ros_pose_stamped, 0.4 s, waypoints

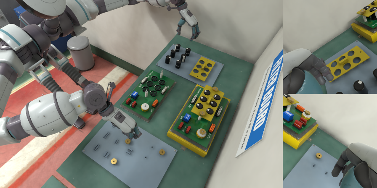R 793 -214 935, 0 0 -100, 100 -1 0, 34, tips 23 21 139, 23 96 140, 9 54 92. L 732 549 971, 0 0 -100, -100 1 0, 74, tips 22 -9 153, 34 -103 155, 9 -106 154. Base. Camera 1031 -477 1721, -31 50 -81, 84 54 2
right_pose: {position: {x: 0.7926, y: -0.2137, z: 0.9351}, orientation: {x: 0.709, y: 0.705, z: 0.000, w: 0.002}}
right_gripper: {position: 0.0341}
right_thumb: {thumb_x: 0.0232, thumb_y: 0.0207, thumb_z: 0.1391}
right_index: {index_x: 0.0234, index_y: 0.0960, index_z: 0.1405}
right_middle: {middle_x: 0.0087, middle_y: 0.0544, middle_z: 0.0925}
left_pose: {position: {x: 0.7316, y: 0.5487, z: 0.9710}, orientation: {x: 0.705, y: -0.709, z: 0.002, w: 0.000}}
left_gripper: {position: 0.0743}
left_thumb: {thumb_x: 0.0216, thumb_y: -0.0095, thumb_z: 0.1532}
left_index: {index_x: 0.0337, index_y: -0.1027, index_z: 0.1546}
left_middle: {middle_x: 0.0087, middle_y: -0.1057, middle_z: 0.1544}
base: {forward: 0.0000, left: 0.0000, turn_left: 0.000}

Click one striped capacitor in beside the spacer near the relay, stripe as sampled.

right_pose: {position: {x: 0.7926, y: -0.2137, z: 0.9350}, orientation: {x: 0.709, y: 0.705, z: 0.000, w: 0.002}}
right_gripper: {position: 0.0342}
right_thumb: {thumb_x: 0.0230, thumb_y: 0.0197, thumb_z: 0.1390}
right_index: {index_x: 0.0233, index_y: 0.0959, index_z: 0.1405}
right_middle: {middle_x: 0.0087, middle_y: 0.0544, middle_z: 0.0926}
left_pose: {position: {x: 0.7583, y: 0.5569, z: 0.9530}, orientation: {x: 0.705, y: -0.709, z: 0.002, w: -0.002}}
left_gripper: {position: 0.0559}
left_thumb: {thumb_x: 0.0216, thumb_y: -0.0187, thumb_z: 0.1532}
left_index: {index_x: 0.0337, index_y: -0.0949, index_z: 0.1546}
left_middle: {middle_x: 0.0087, middle_y: -0.0952, middle_z: 0.1544}
base: {forward: 0.0000, left: 0.0001, turn_left: 0.000}
